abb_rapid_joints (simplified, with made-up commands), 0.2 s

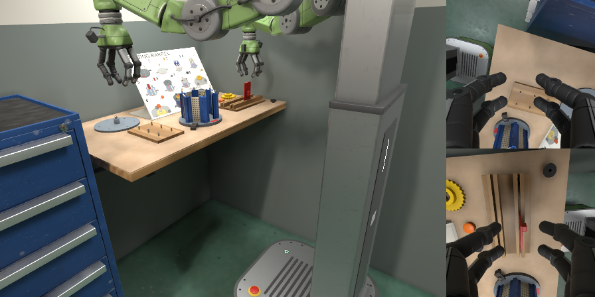R joints 23 -4 63 43 135 127 -65, 503 -377 952, 0 0 -100, -100 5 0, 49, tips 18 -33 147, 18 32 147, -18 32 146, -18 -32 146. L joints 15 -12 73 54 68 -157 -114, 487 309 1036, -1 0 -100, 97 24 -1, 38, tips 18 27 146, 18 -27 146, -18 -26 146, -18 27 147. Torso joints 815. Base. Camera -286 790 1179, 59 -71 -40, -78 -63 -4
T_ROB_R: MoveAbsJ [23.0,-4.3,63.0,43.1,135.0,126.8,-64.9], v10, fine, tool0;
T_ROB_R: g_MoveTo 49.1;
T_ROB_R: Set_thumb [18.4,-32.6,146.6];
T_ROB_R: Set_index [18.4,32.5,146.5];
T_ROB_R: Set_middle [-18.4,32.1,146.3];
T_ROB_R: Set_ring [-18.4,-31.9,146.2];
T_ROB_L: MoveAbsJ [15.5,-11.6,73.3,54.0,67.6,-156.7,-114.0], v10, fine, tool0;
T_ROB_L: g_MoveTo 38.0;
T_ROB_L: Set_thumb [18.4,27.1,146.4];
T_ROB_L: Set_index [18.4,-26.9,146.4];
T_ROB_L: Set_middle [-18.4,-26.3,146.3];
T_ROB_L: Set_ring [-18.4,27.2,146.7];
Set_torso [815.3];
Set_base [0.0,0.0,0.0];

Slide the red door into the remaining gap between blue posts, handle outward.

T_ROB_R: MoveAbsJ [23.1,-4.0,61.1,43.4,136.2,124.8,-63.7], v60, fine, tool0;
T_ROB_R: g_MoveTo 48.6;
T_ROB_R: Set_thumb [18.4,-32.3,146.6];
T_ROB_R: Set_index [18.4,32.2,146.5];
T_ROB_R: Set_middle [-18.4,32.2,146.2];
T_ROB_R: Set_ring [-18.4,-32.0,146.2];
T_ROB_L: g_MoveTo 38.2;
T_ROB_L: Set_thumb [18.4,27.3,146.4];
T_ROB_L: Set_index [18.4,-26.7,146.0];
T_ROB_L: Set_middle [-18.4,-26.7,146.3];
T_ROB_L: Set_ring [-18.4,27.2,146.2];
Set_base [0.0,0.1,0.0];
